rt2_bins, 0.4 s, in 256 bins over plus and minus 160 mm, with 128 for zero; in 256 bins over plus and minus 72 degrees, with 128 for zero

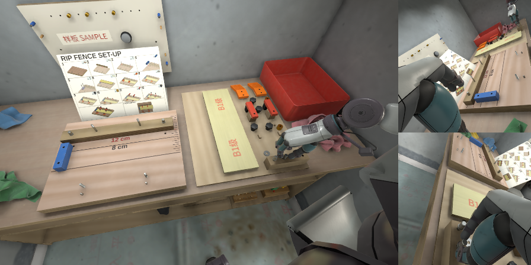R 273 -468 87, 0 0 -100, 61 80 0, 5, tips 21 40 153, 24 76 155, 9 54 93. L 635 513 240, 9 -33 -94, -22 91 -35, 119, tips 21 14 152, 30 -130 154, 6 -130 154. Base. Head -27 54. Camera 142 -34 656, 53 -27 -81, -46 -89 0

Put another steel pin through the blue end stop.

0 128 128 128 128 128 128 254 128 131 128 128 124 128 128 128 128 128 128 128 128 128 128 0 128 128 128 128 128 128 128 128 128 128 128 128 128 128
